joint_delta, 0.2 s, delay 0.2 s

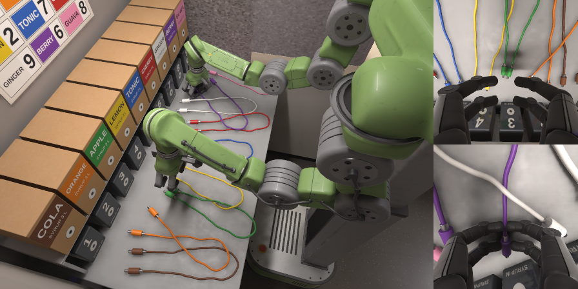R joints 10 6 41 54 139 115 76, 576 -301 859, 12 -8 -99, 57 82 0, 0, tips 18 -9 129, 18 7 129, -18 14 129, -18 -14 130. L joints -3 -24 81 64 116 153 28, 480 180 997, 10 0 -99, 0 100 0, 24, tips 18 20 131, 18 -20 131, -18 -20 131, -18 20 131. Torso joints 753. Base. Camera 221 503 1721, 19 -53 -83, -96 -27 -4

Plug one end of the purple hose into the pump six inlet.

R463464591521439612401499t500517487i500474479m500473481r500528480 L500498501501500500499499t500500500i500500500m500500500r500500499 B500500500
